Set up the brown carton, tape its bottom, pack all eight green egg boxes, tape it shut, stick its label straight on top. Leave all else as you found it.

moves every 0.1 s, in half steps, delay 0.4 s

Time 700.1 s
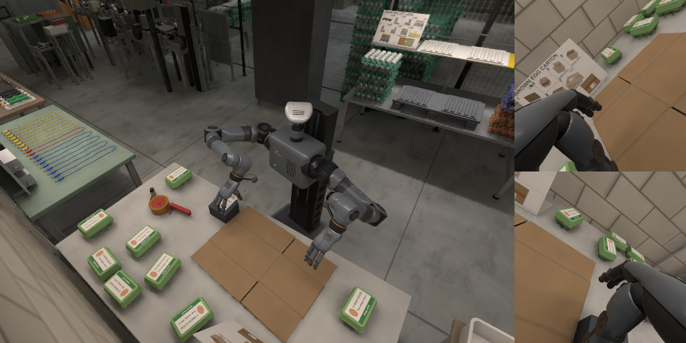C543 R461749453500600500424500435096t517487622i529606624m506607625r482607621e433712545 L554745387500600499576500564096t517513622i529394623m506393625r482393621e629755440

hold
R500498500 L500498500
R500490500e500490500 L500490500e500490500
R500480500e500480500 L500480500e500480500
R502472501e500472500 L502472501e502472501
R502466501e500466500 L500466503e500466500
R500458500e500460500 L500458500e498460499
R499448502e500454500 L500450500e498454496
R499452502e500456500 L500450500e498454496
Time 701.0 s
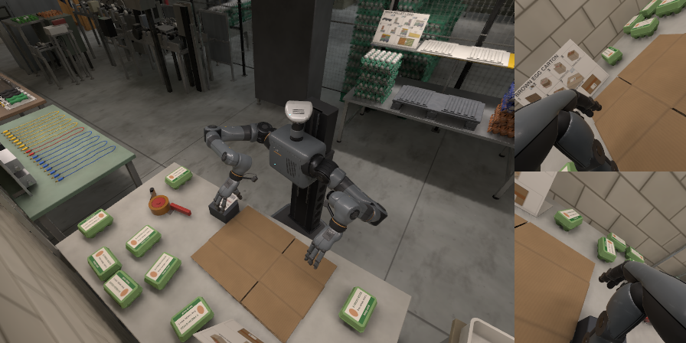C543 R461746453500600500424501435096t517487622i529606624m506607625r482607621e433710545 L554742387500600499576500564096t517513622i529394623m506393625r482393621e629753440

R500454500e500456500 L499454502e500456497
R500458500e500458500 L500458500e500458500
R500460500e500458500 L500458500e500458500
R500458500e500458500 L500458500e500458500
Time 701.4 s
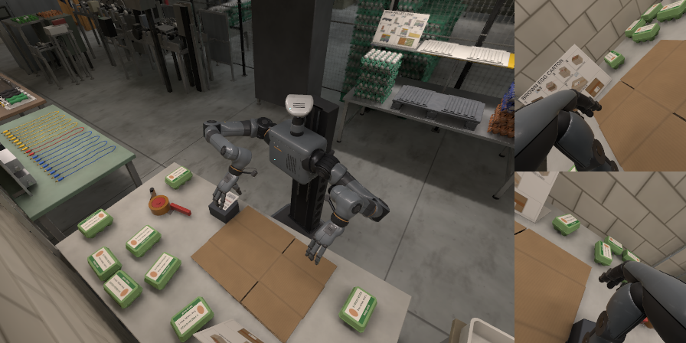C543 R461736453500600500424500435096t517487622i529606624m506607625r482607621e433699545 L554732387500600499576500564096t517513622i529394623m506393625r482393621e628742439

R500460500e500460500 L500460500e500460500
R500462500e500462500 L500462500e500462500
R500464500e500464500 L500462500e500462500
R500462500e500462500 L500462500e500462500
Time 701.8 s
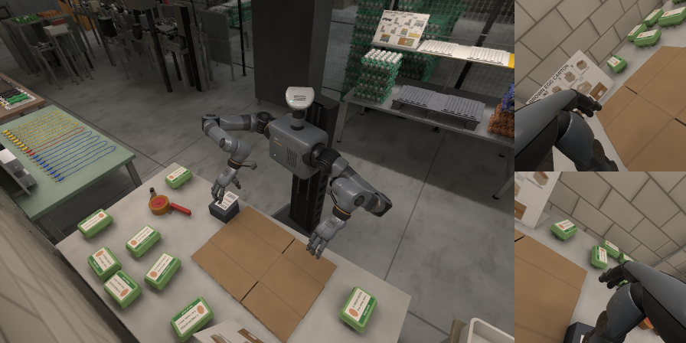C543 R461728453500600500424501435096t517487622i529606624m506607625r482607621e433692545 L554723387500600499576500564096t517513622i529394623m506393625r482393621e628735439

R500462500e500462500 L500462500e500462500
R500462500e500462500 L500462500e500462500
R500462500e500462500 L500462500e500462500
R500462500e500462500 L499464502e499462502
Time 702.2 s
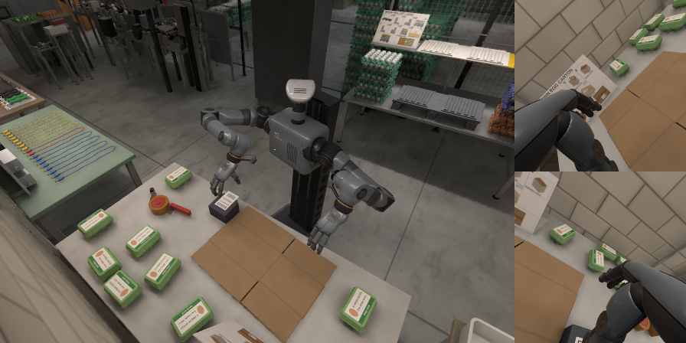C543 R461719453500600500424501435096t517487622i529606624m506607625r482607621e433683545 L554715387500600499576500564096t517513622i529394623m506393625r482393621e628726439

R500458500e500458500 L499458502e500458500
R502458501e500458500 L500458500e500458500
R500460503e500460500 L502458501e500460500
R499460502e500460500 L502460501e500460500
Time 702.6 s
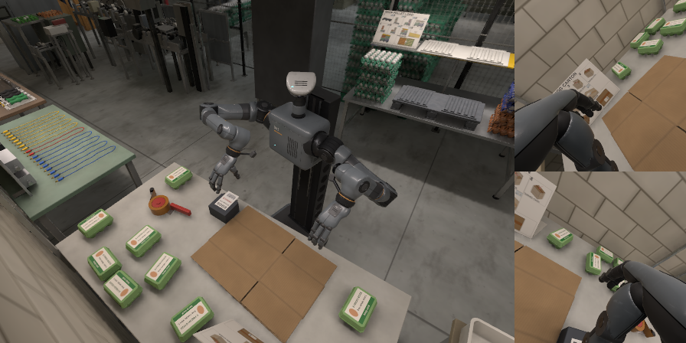C543 R461711453500600500424501435096t517487622i529606624m506607625r482607621e433675545 L554707387500600499576500564096t517513622i529394623m506393625r482393621e628718439

R500460500e500460500 L500460500e500460500
R500460500e500460500 L500460500e500460500
R500460500e500460500 L500460500e500460500
R500462500e500460500 L500462500e500460500
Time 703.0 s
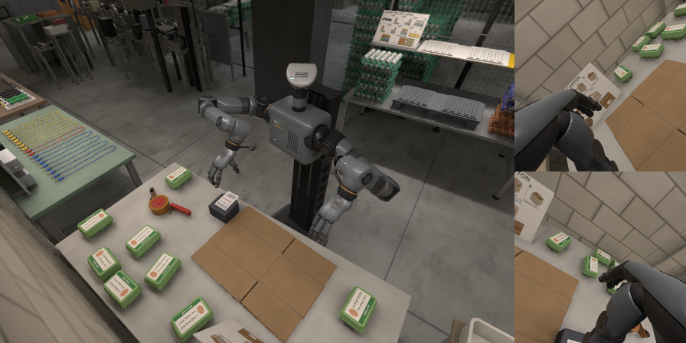C543 R461701453500600500424501435096t517487622i529606624m506607625r482607621e433664545 L554696387500600499576500564096t517513622i529394623m506393625r482393621e628707439

R500460500e500462500 L500460500e500462500
R500460500e500462500 L500460500e500462500
R500466500e500464500 L499464502e500464503
R500474500e499466502 L499474502e502468507
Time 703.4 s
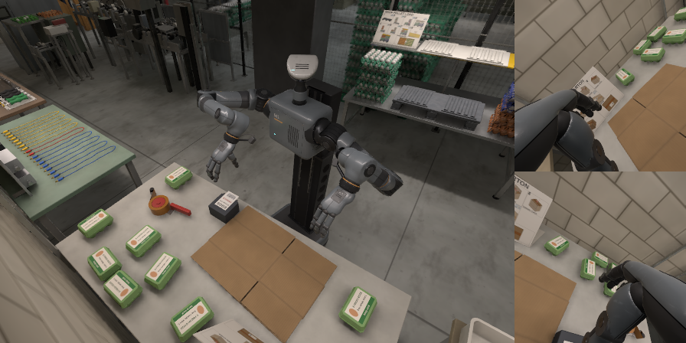C543 R461693453500600500424501435096t517487622i529606624m506607625r482607621e433657545 L554689387500600499576500564096t517513622i529394623m506393625r482393621e628700439

R500482500e499476502 L500484500e502478507
L500492500
L500498500
R500498500
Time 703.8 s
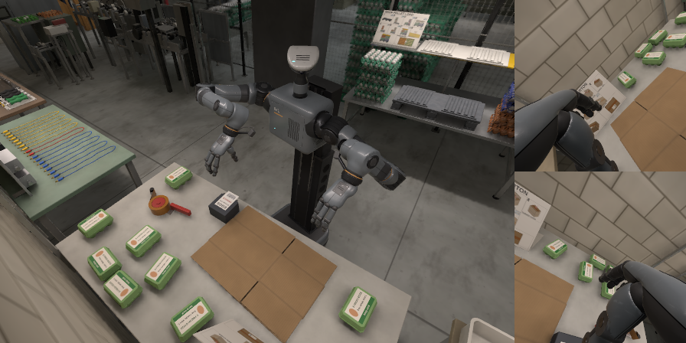C543 R461685453500600500424500435096t517487622i529606623m506607625r482607621e433649545 L554681387500600499576500564096t517513622i529394623m506393625r482393621e628692439

hold
hold
hold
B496500496
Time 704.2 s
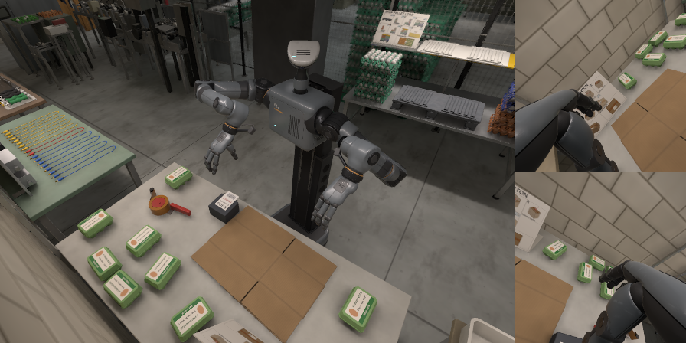C543 R461683453500600500424501435096t517487622i529606624m506607625r482607621e433646545 L554679387500600499576500564096t517513622i529394623m506393625r482393621e629689440

B486500488
B475501477
R506496509 B464501466
R506494512 B454502459
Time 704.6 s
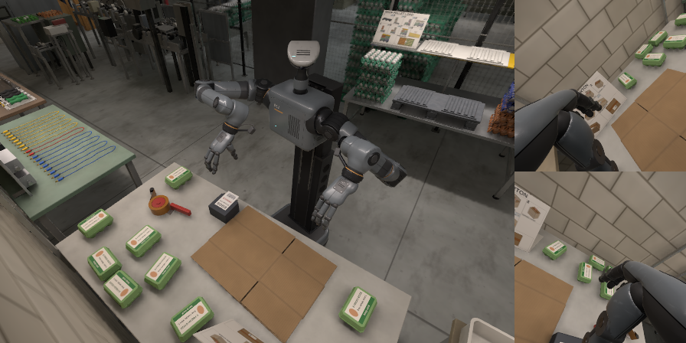C543 R461683453500600500424501435096t517487622i529606623m506607625r482607621e433646545 L554679387500600499577500564096t517513622i529394623m506393625r482393621e629689440

L504494508 B447502453
B441503447
L500500500 B437503443
B434504442
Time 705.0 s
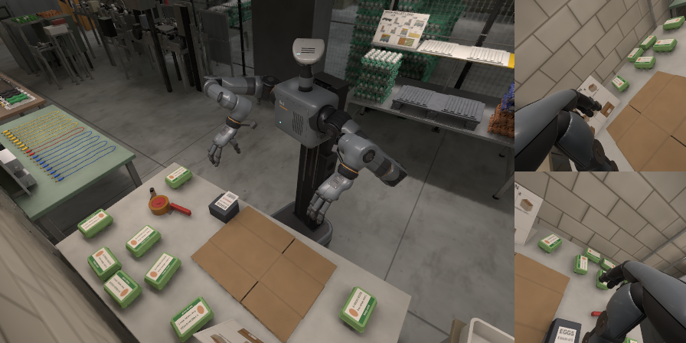C543 R463683468501600501419501441096t517487622i529606623m506607625r482607621e441646559 L551679395500600500581500558096t517513622i529394623m506393625r482393621e630689442

R503498502 B434504442
B437503445
L501500498 B441503450
B448502454
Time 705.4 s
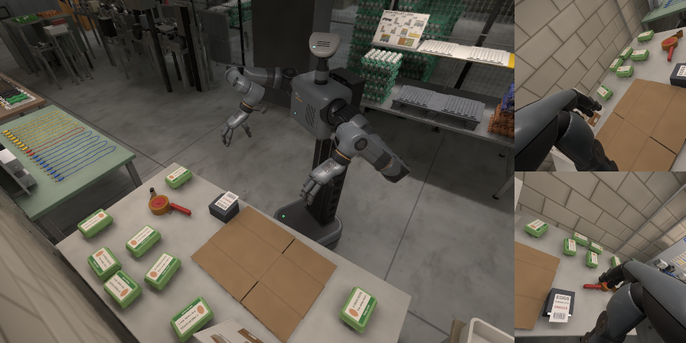C543 R475683500501600500411501455096t517487622i529606623m506607625r482607621e466646592 L549679413500600499590500544096t517513622i529394623m506393625r482393621e634689446

R495502494 B455502460
B465501470
R495502496 L497502498 B476501479
B487501489
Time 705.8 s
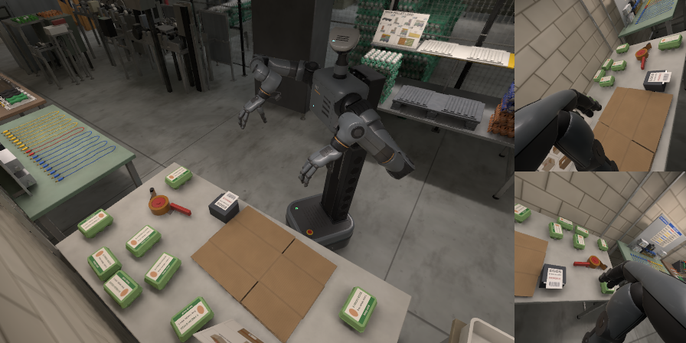C543 R492682530500600500404500471096t517487622i529606623m506607625r482607621e499646622 L551678432500600499596501529096t517513622i529394623m506393625r482393621e640689450

R494504495 L495504496 B496501500
B501501512
R495502496 L495502496 B501501524
L502500497 B500501535
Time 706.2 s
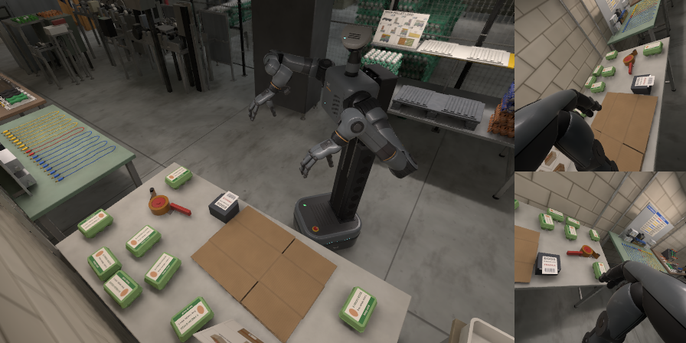C543 R503682543500600500402500479096t517487622i529606623m506607625r482607621e520646637 L553678441499600499598501520096t517513622i529394623m506393625r482393621e643689451

R507496498 B500501547
B500501557
B500501565
L500500497 B500501570
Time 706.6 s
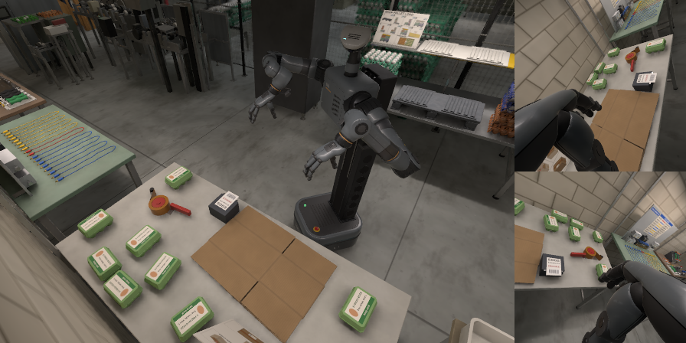C543 R503683537501600500403501475096t517487622i529606623m506607625r482607621e519646634 L558679437500600499597500525096t517513622i529394623m506393625r482393621e648689452

B500501574
B500501577
R504498501 B500501578
B499501577
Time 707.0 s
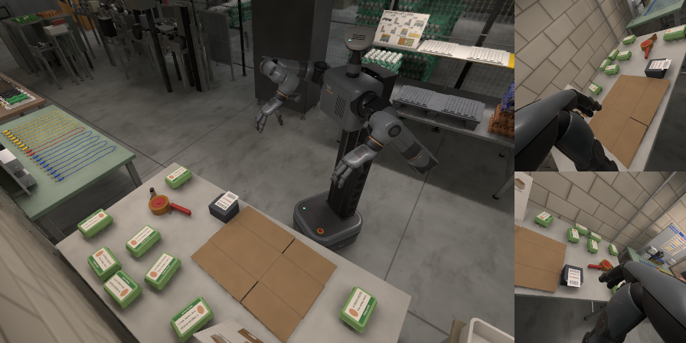C543 R512683516500600500409501458096t517487622i529606623m506607625r482607621e511646616 L584678428500600499591500542096t517513622i529394623m506393625r482393621e667689458

L502500501 B499501572
B499501566
B500501559
R496500502 B500501550
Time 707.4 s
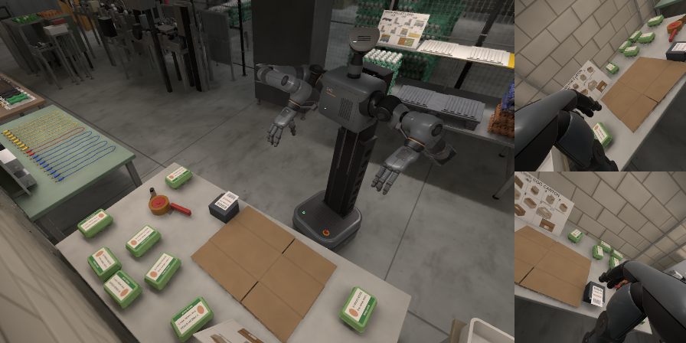C543 R528683492500600500421501438096t517487622i529606623m506607625r482607621e504646588 L618678422500600499579500561096t517513622i529394623m506393625r482393621e692689470

L497498500 B499501538
B499501526
R498500503 L496498502 B499501515
R496500505 L494500501 B503501505
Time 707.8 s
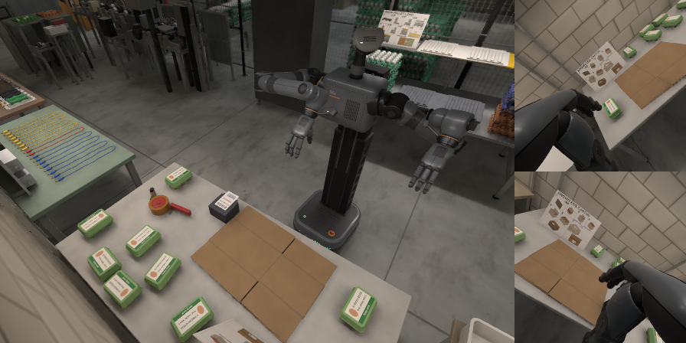C543 R546683474500600500435501424096t517487622i529606623m506607625r482607621e503646563 L648678424500600499566500575096t517513622i529394623m506393625r482393621e711690486

B513501499
B528501497
B542500492
B551499488
